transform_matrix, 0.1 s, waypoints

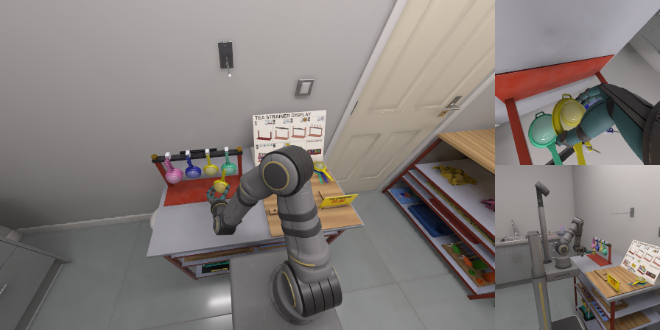R 452 206 952, 93 -36 -8, 28 84 -47, 65, tips 13 0 105, 18 78 106, 3 79 105. Base. Head -8 47. Camera 18 148 1554, 68 -10 -73, -14 -99 0
matrix: -0.237 0.278 0.931 0.452 -0.412 0.839 -0.355 0.206 -0.880 -0.468 -0.084 0.952; gripper: 0.065; thumb: 0.013 0.000 0.105; index: 0.018 0.078 0.106; middle: 0.003 0.079 0.105
base: 0.000 0.000 0.000
head: -0.139 0.821

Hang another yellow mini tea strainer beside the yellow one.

matrix: -0.048 0.047 0.998 0.467 -0.610 0.790 -0.066 0.244 -0.791 -0.612 -0.009 0.952; gripper: 0.051; thumb: 0.013 0.009 0.106; index: 0.018 0.073 0.106; middle: 0.004 0.075 0.105
base: 0.000 -0.001 0.000
